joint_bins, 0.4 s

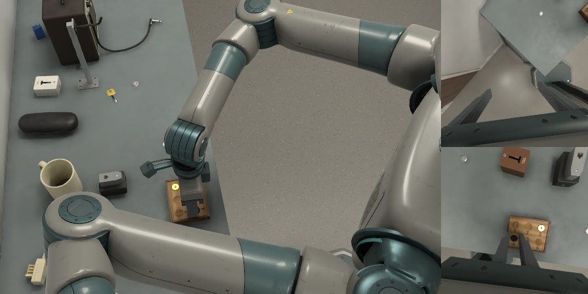R joints 80 10 -96 104 -102 81 -121, 492 77 857, -1 7 -100, 60 -80 -6, 23. L joints 92 10 65 137 70 106 30, 229 531 1098, 0 0 -100, 0 -100 0, 128. Torso joints 716. Base. Camera 178 484 1909, 27 -47 -84, -88 -47 -1

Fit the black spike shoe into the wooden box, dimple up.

145 139 141 161 145 141 148 101 128 128 128 128 128 128 128 255 128 128 128 128
